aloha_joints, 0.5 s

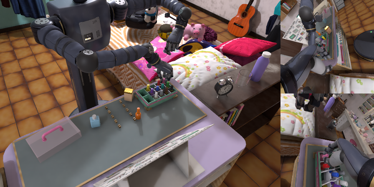R joints 87 -3 -99 84 60 -52 48, 494 206 82, 2 1 -100, 64 77 2, 6, tips 14 35 124, 23 54 125, 6 58 125, -10 42 58, -22 41 53. L joints 69 89 -66 112 121 -71 -57, 401 350 161, 0 1 -100, -26 97 1, 24, tips 15 -27 124, 24 -66 125, 6 -66 125, -10 -40 66, -21 -39 60. Torso joints 683. Base. Camera 1075 -532 831, -53 51 -68, 67 74 3
[1.206, 1.555, -1.160, 1.952, 2.107, -1.234, -0.995, 0.25, 0.015, -0.027, 0.124, 0.024, -0.066, 0.125, 0.006, -0.066, 0.125, -0.010, -0.040, 0.066, -0.021, -0.039, 0.060, 1.526, -0.044, -1.731, 1.466, 1.048, -0.908, 0.840, 0.07, 0.014, 0.035, 0.124, 0.023, 0.054, 0.125, 0.006, 0.058, 0.125, -0.010, 0.042, 0.058, -0.022, 0.041, 0.053, 0.683, 0.000, 0.000, 0.000]

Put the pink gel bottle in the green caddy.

[1.212, 1.556, -1.168, 1.953, 2.107, -1.233, -0.996, 0.25, 0.015, -0.027, 0.124, 0.024, -0.066, 0.125, 0.006, -0.066, 0.125, -0.010, -0.040, 0.066, -0.021, -0.039, 0.059, 1.494, -0.039, -1.693, 1.468, 1.025, -0.940, 0.818, 0.14, 0.014, 0.030, 0.124, 0.023, 0.058, 0.125, 0.006, 0.063, 0.125, -0.010, 0.042, 0.058, -0.021, 0.041, 0.053, 0.683, 0.000, 0.000, 0.000]
